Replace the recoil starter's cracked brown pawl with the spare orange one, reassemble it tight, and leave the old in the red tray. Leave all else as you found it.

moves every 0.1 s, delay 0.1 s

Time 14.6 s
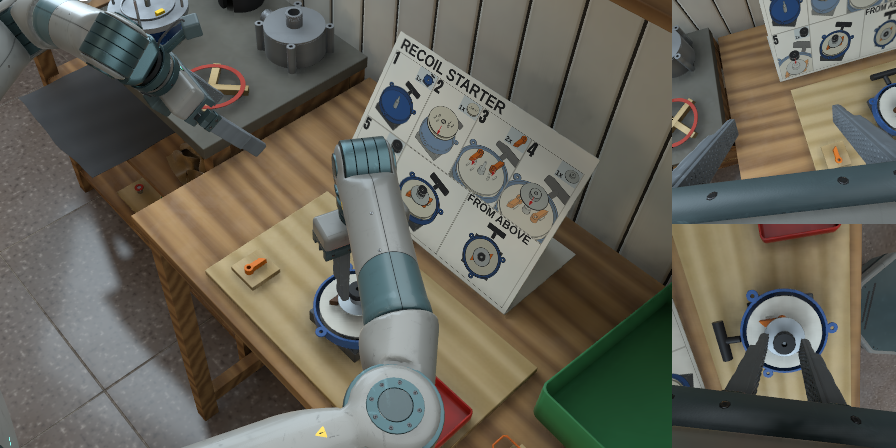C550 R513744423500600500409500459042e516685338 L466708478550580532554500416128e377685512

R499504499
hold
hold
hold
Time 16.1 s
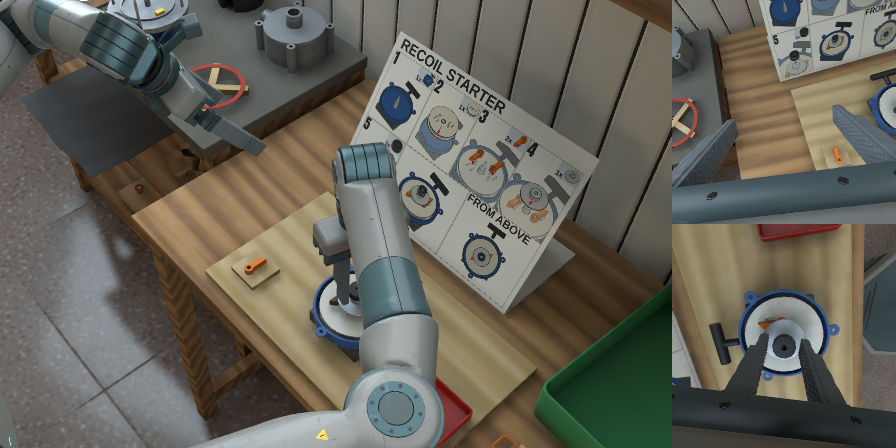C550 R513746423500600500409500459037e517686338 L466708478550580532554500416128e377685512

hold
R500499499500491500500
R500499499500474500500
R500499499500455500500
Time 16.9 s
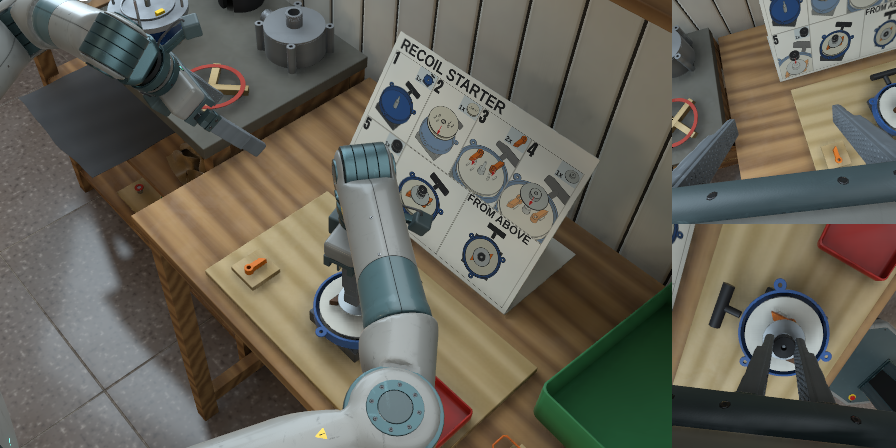C550 R513746423500600500457500410028e517686338 L466708478550580532554500416128e377685512

R500499499500426500500
R500499499500426500500
R500499499500426500500
R500499499500427500500
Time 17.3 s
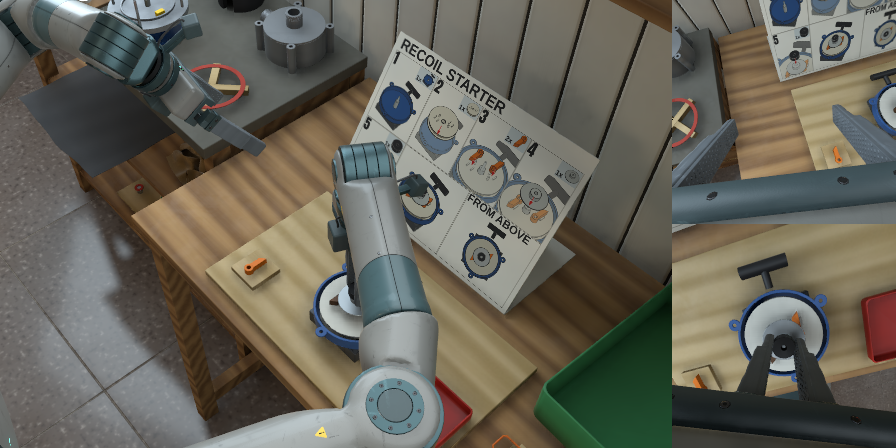C550 R513746423500600500538500408028e517685338 L466708478550580532554500416128e377685512

R500499498500427500500
R500499498500427500500
R500499498500426500500
R500499498500426500500
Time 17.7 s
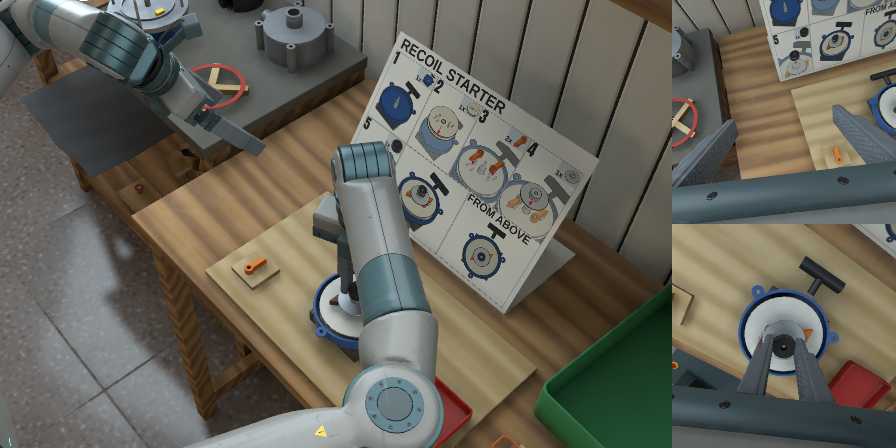C550 R513746423500600500594500466028e517685338 L466708479550580532554500416128e377685512

R500499498500426500500
R500499498500426500500
R500499498500426500500
R500499498500426500500
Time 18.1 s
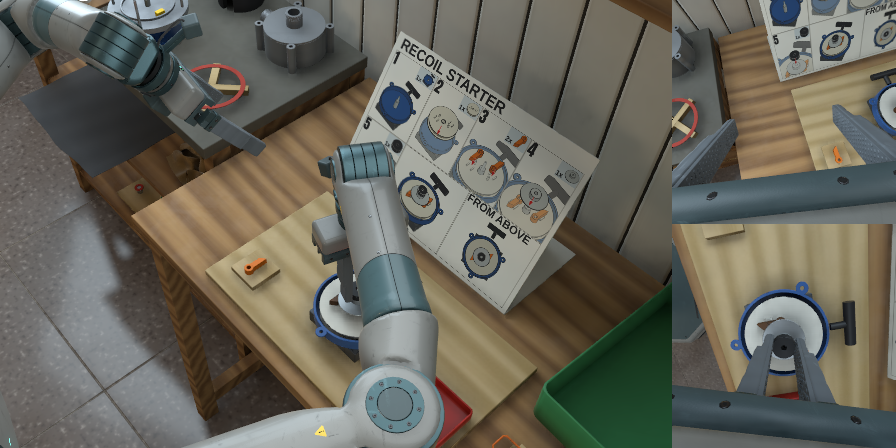C550 R512746423500600500588500548028e517684338 L466708479550580532554500416128e377685512

R500499498500427500500
R501499498500427500500
R501499499500427500500
R501499499500426500500
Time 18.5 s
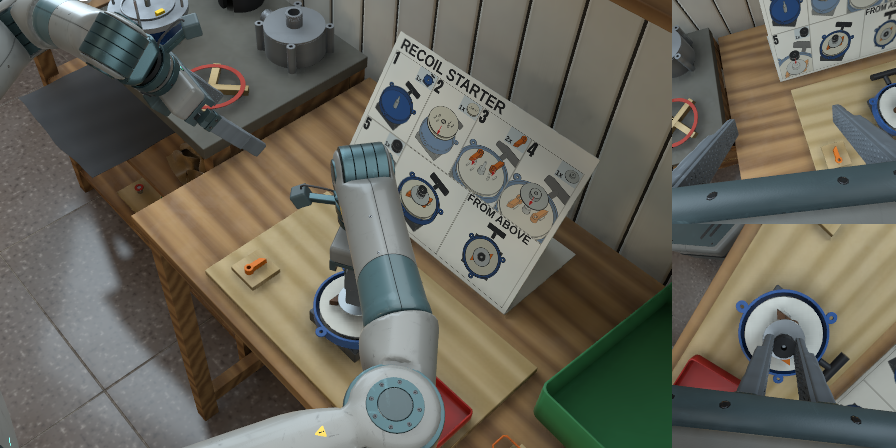C550 R512746423500600500524500597028e517684338 L466708478550580532554500416128e377685512

R501499499500426500500
R501499499500426500500
R501499499500426499500
R501498499500427499500
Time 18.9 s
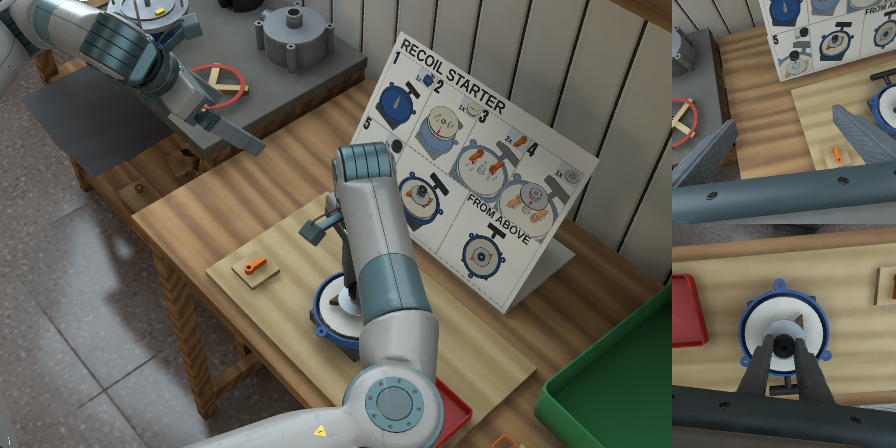C550 R512746423499600500444500583028e517684338 L466708478550580532554500416128e377685512

R501498499500427500500
R500498499500439500500
R500499499501461500500
hold
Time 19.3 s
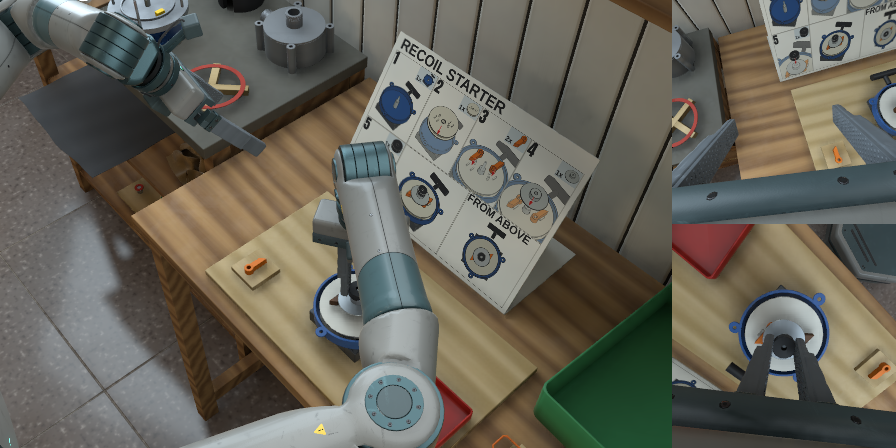C550 R512746423500600499402500521027e517684338 L466708478550580532554500416128e377685512

R500499499501494500500
hold
hold
R500499499500500500510
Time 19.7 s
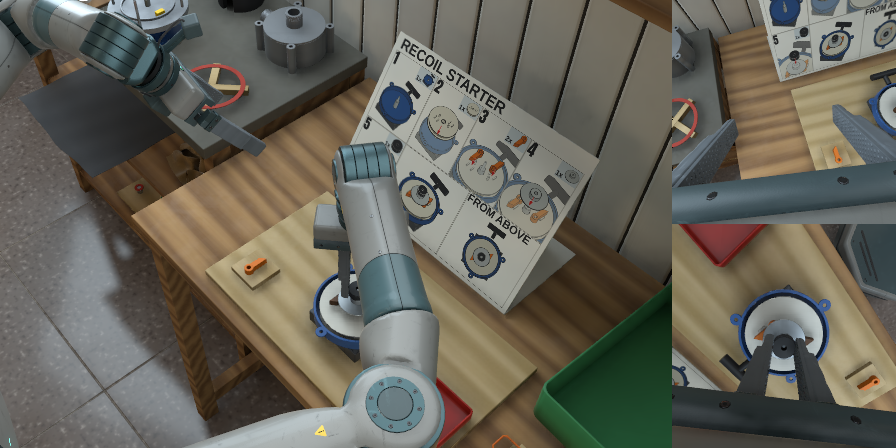C550 R512746423500600500401500511027e517684338 L466708478550580532554500416128e377685512

hold
hold
hold
R499499499500504500500
R500499499500523500500
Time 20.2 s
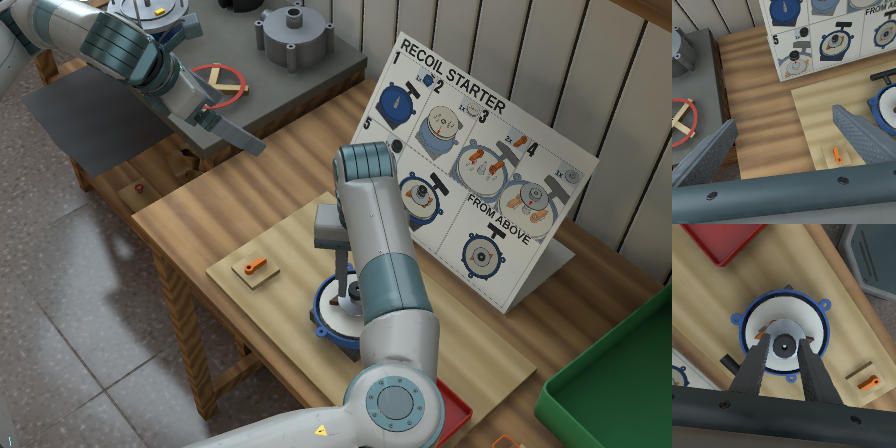C550 R513746423500600500401500511037e517684338 L466708478550580532554500416128e377685512

R500499499500545500500
R500499499500561499500
R499499499500569499500
R499499499500571500500
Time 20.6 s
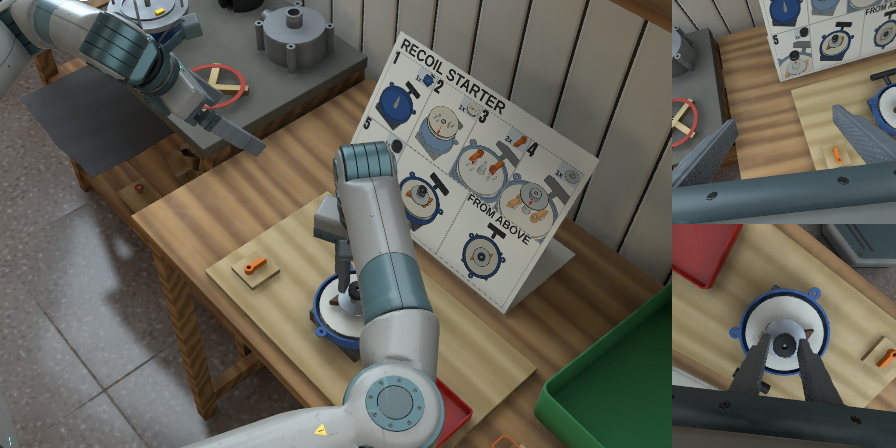C550 R513746423500600500412500548037e517684338 L466708478550580532554500416128e377685512

R500499499501572500500
R500499498501572500500
R500499498500573500500
R499499498500573500500
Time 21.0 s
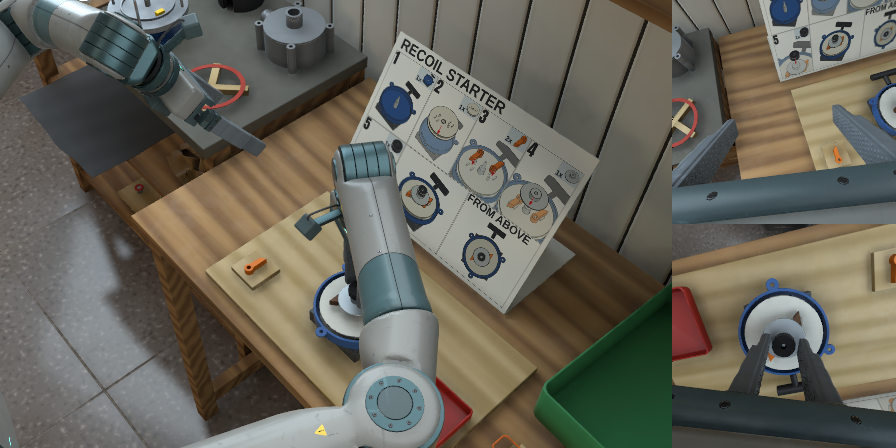C550 R513746423500600500474500597037e517684338 L466708478550580532554500416128e377685512

R499499499500572500500
R500499499500572500500
R500499499500572500500
R500499499500572500500
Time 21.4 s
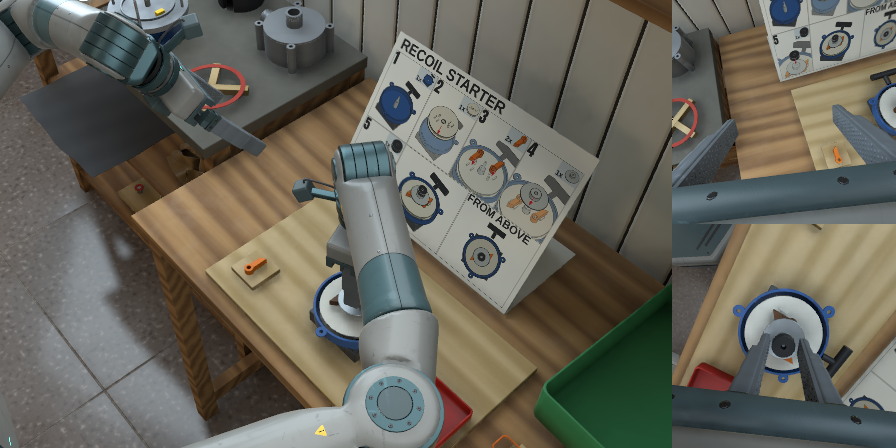C550 R513746423500600500554500584037e517684338 L466708478550580532554500416128e377685512

R499499499500572500500
R499499499500573499500
R499499499500573499500e500498501
R499500499501572499500
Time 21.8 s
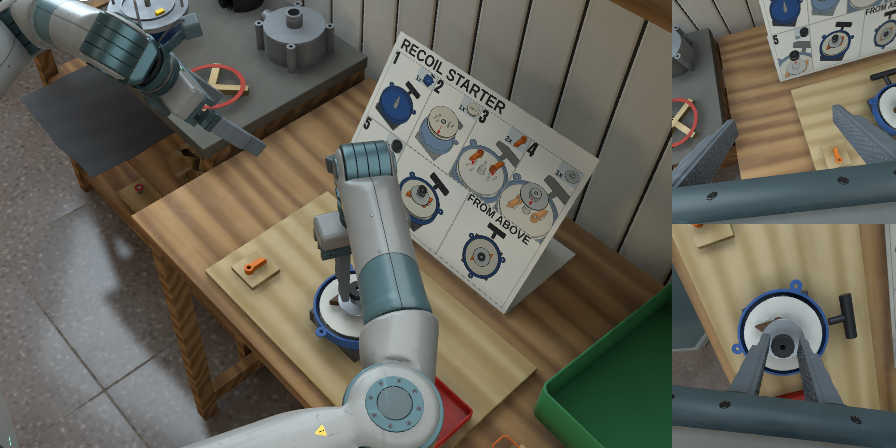C550 R513746423500600499598500518037e516685338 L466708478550580532554500416128e377685512

R500499499501572500500
R500499498501572500500
R500499498500573500500
R500500498500573500500
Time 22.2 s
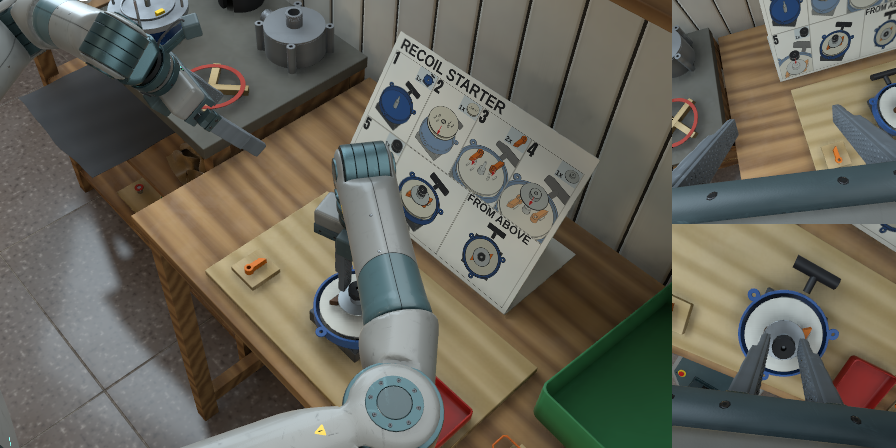C550 R513746423500600500580500440037e517684338 L466708478550580532554500416128e377685512

R500500499500572500500
R500499499500572500500
R500499499500572500500
R499499499500572500500
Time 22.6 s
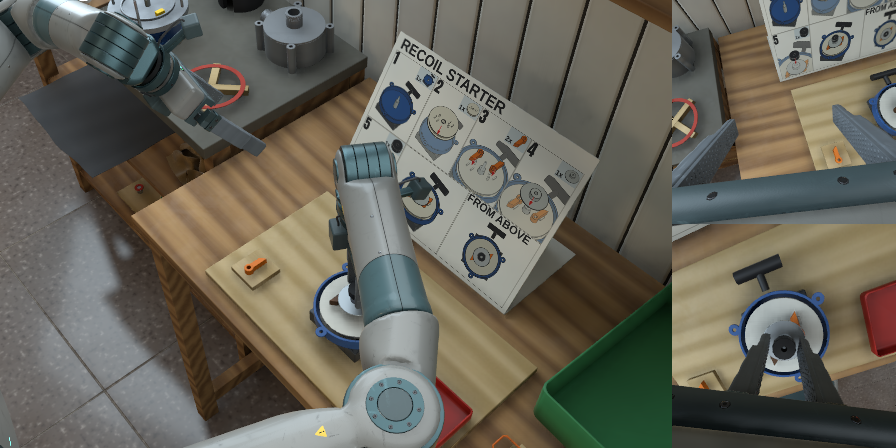C550 R513746423500600500511500401037e517685338 L466708478550580532554500416128e377685512

R499499499500572500500
R499499499500572500500
R499499499500569500500
R499499499500550500500
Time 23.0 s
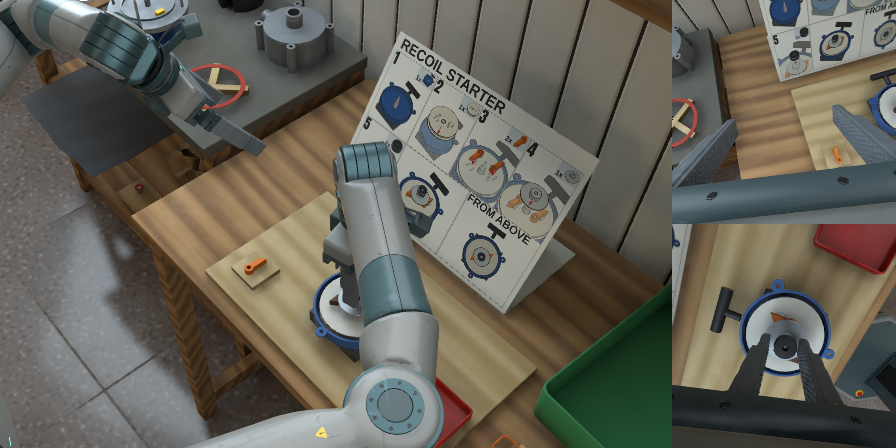C550 R513746423500600500435500424037e517685338 L466708478550580532554500416128e377685512

R500499498500528500500
R500499498
R500499498500503500484
hold
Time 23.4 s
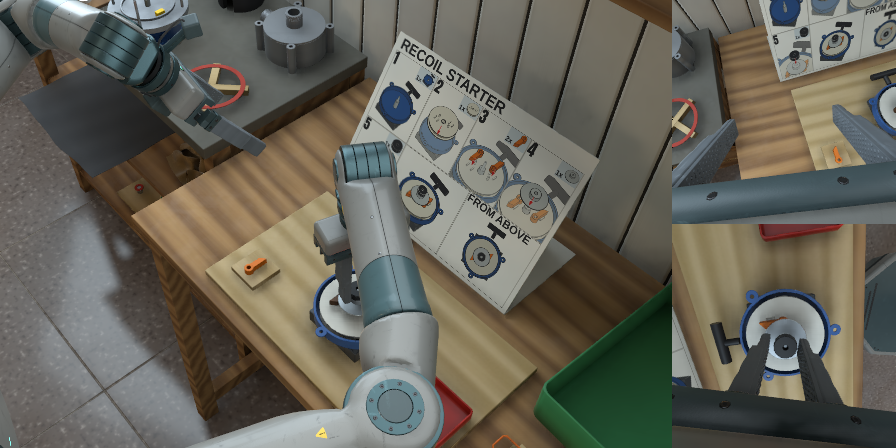C550 R513746423500600500409500459037e517686338 L466708478550580532554500416128e377685512

R500499499
hold
R501499499500496500500
R501499499500477500493
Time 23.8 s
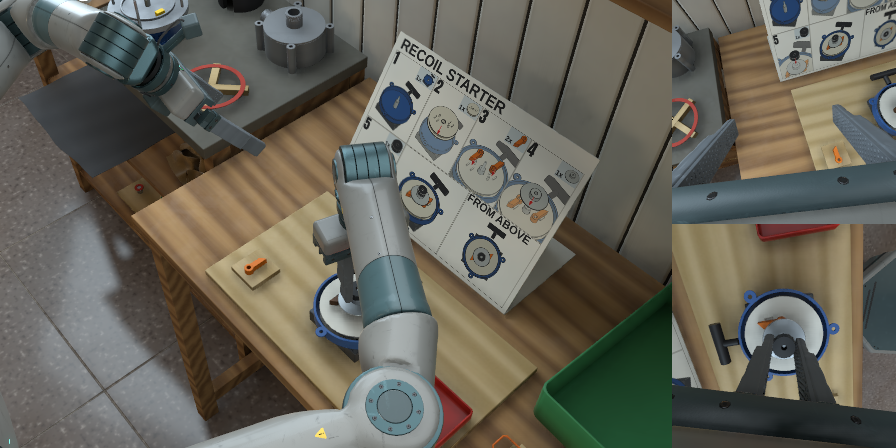C550 R512746423499600500409499459028e516686338 L466708478550580532554500416128e377685512

R501499499500455500504
R501499499500438500500
R501499499500430500500
R501499499501428500500
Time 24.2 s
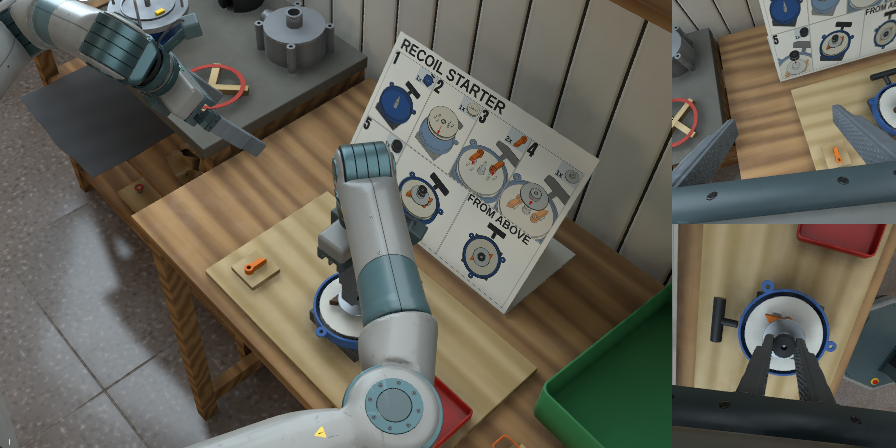C550 R512746423499600500438499422028e516685338 L466708478550580532554500416128e377685512

R501499499501427500500
R501499500500427500500
R502499500500426500500
R502499500500426500500
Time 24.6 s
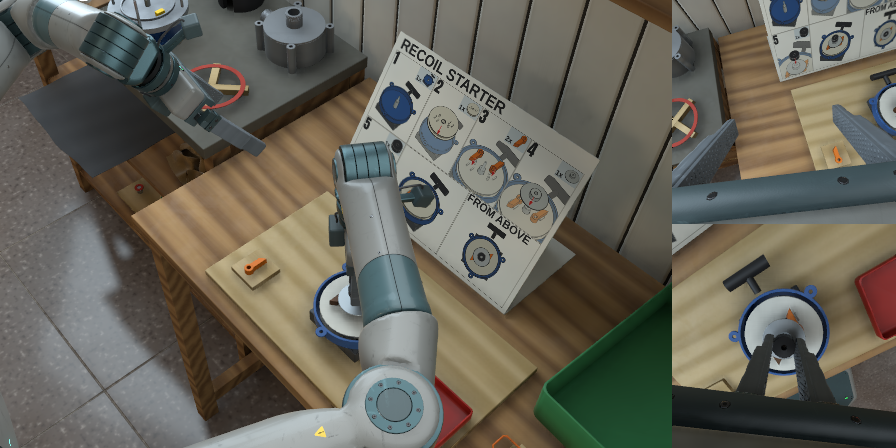C550 R512746423499600499514500401028e516685338 L466708478550580532554500416128e377685512

R502499500501426500500
R502499500501427499500
R501499500501427499500
R500499499501427499500
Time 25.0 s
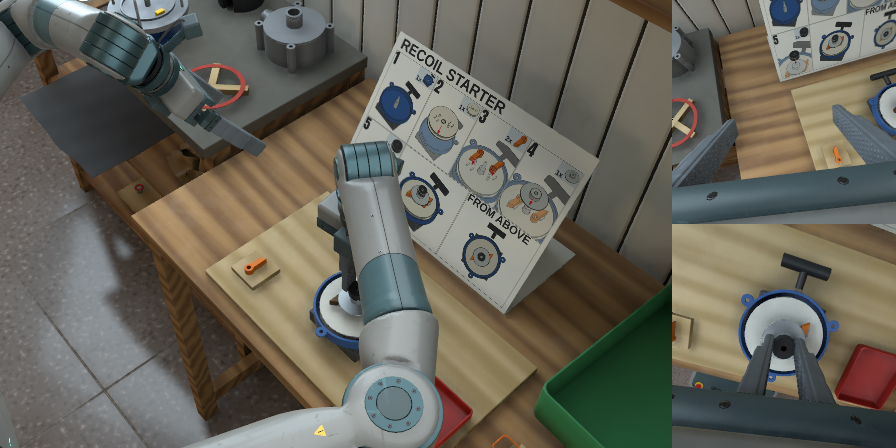C550 R513746423499600499583500444027e516685338 L466708478550580532554500416128e377685512

R501499499501426500500
R501499499500427500504
R501499499500427500500
R501499499500427500500
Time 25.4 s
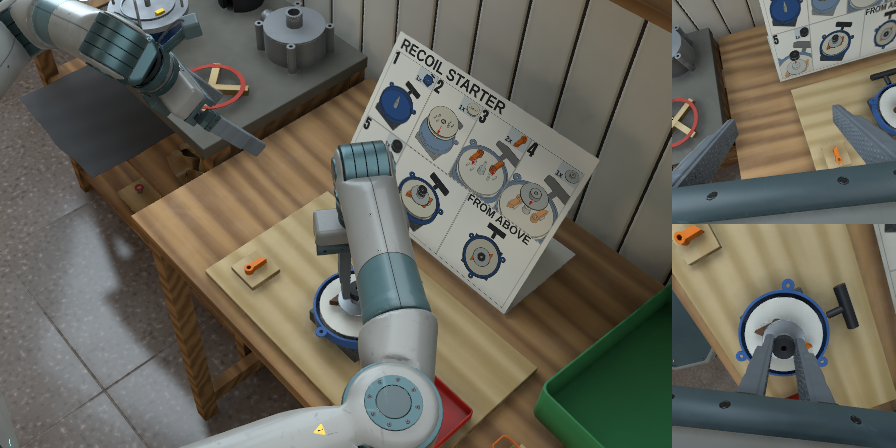C550 R512746423500600499597500522027e516684338 L466708478550580532554500416128e377685512

R501499499500427500500
R502499499500427500500
R502499499500427500500
R502499499500427500500
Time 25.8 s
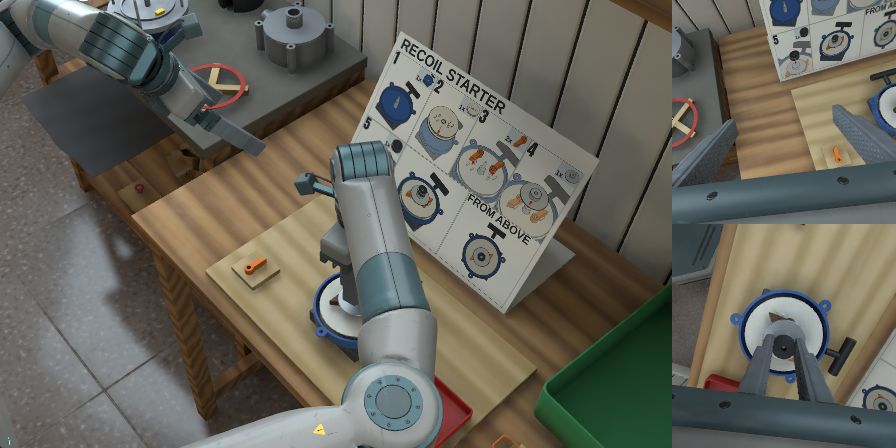C550 R512746423500600500550500587027e516684338 L466708478550580532554500416128e377685512

R502499499500427500500
R502499499500427500500
R502499500500427500500
R502499500500427500500
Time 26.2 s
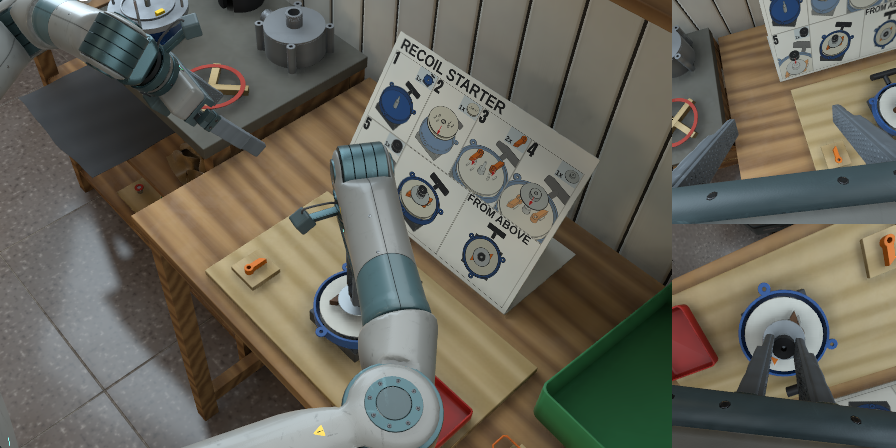C550 R512746423500600500470500595027e517684338 L466708478550580532554500416128e377685512

R502499500500428500500
R502498500500428500500
R502498500500431500500
R502499500501450500500
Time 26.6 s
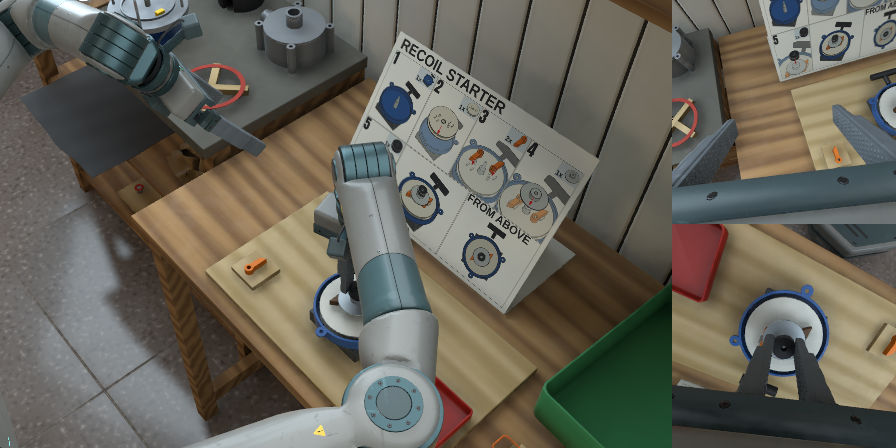C550 R512746423500600500410500544027e517684338 L466708478550580532554500416128e377685512

R501499501501472500500
hold
hold
R501499501
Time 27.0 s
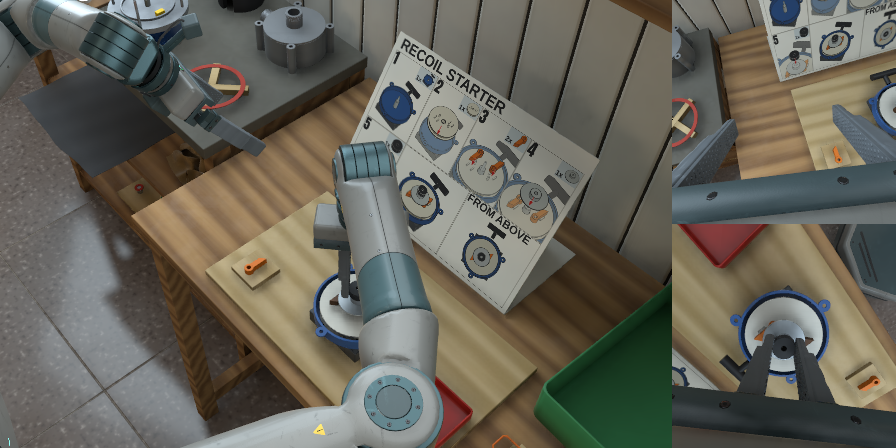C550 R513746423500600499401500511027e517684338 L466708478550580532554500416128e377685512

hold
R500499499500500500500
hold
hold
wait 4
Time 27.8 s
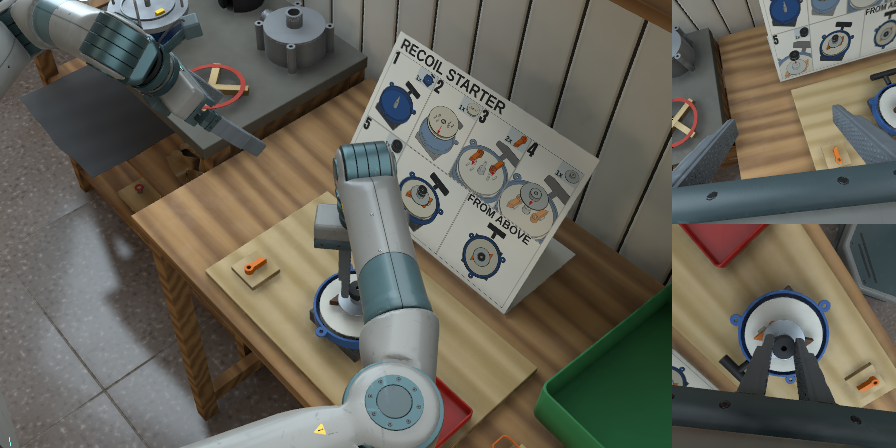C550 R513746423499600499401499511027e517684338 L466708478550580532554500416128e377685512

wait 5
R500499499500500500510
hold
hold
R499499498
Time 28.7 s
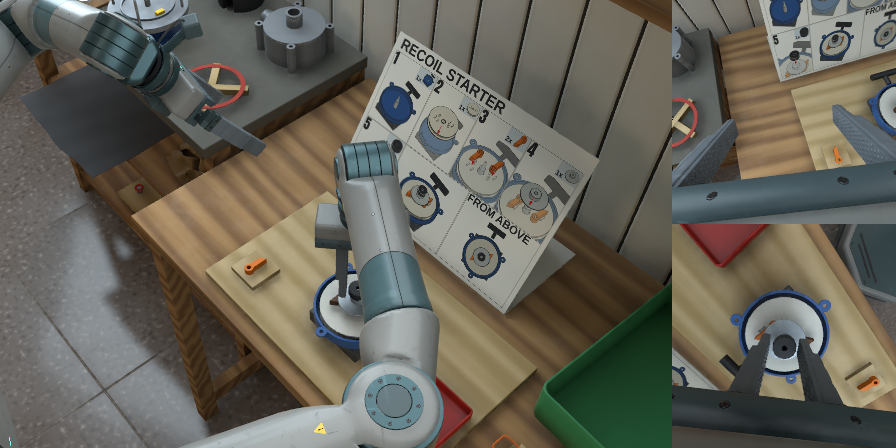C550 R513746423499600499401499511037e516684338 L466708479550580532554500416128e377685512

R499499498501502500500
R500499499501519499500
R501499500501541499500
R501499501501559499500
R500499500500568499500
